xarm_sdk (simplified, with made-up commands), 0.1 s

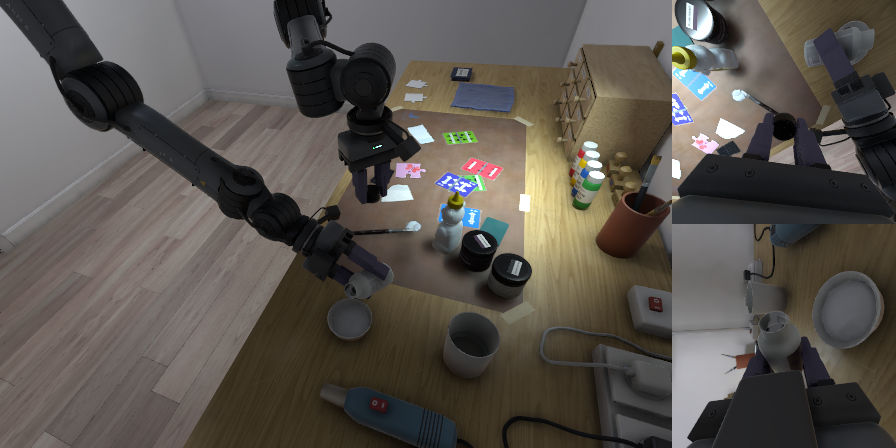R 617 -14 73, 84 34 -42, -26 -44 -86, 44. L 526 72 175, 0 0 -100, -29 -96 0, 30. Base. Camera 878 -266 581, -58 41 -70, 65 76 -9
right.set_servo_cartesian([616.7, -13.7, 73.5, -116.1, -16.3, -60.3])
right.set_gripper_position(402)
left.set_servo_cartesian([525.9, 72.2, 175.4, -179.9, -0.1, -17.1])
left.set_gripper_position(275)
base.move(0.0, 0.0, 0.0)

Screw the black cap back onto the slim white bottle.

right.set_servo_cartesian([614.6, -17.2, 76.5, -117.6, -24.4, -55.7])
right.set_gripper_position(316)
left.set_servo_cartesian([526.1, 71.8, 175.4, -179.9, -0.1, -17.1])
left.set_gripper_position(193)
base.move(0.0, -0.1, 0.0)
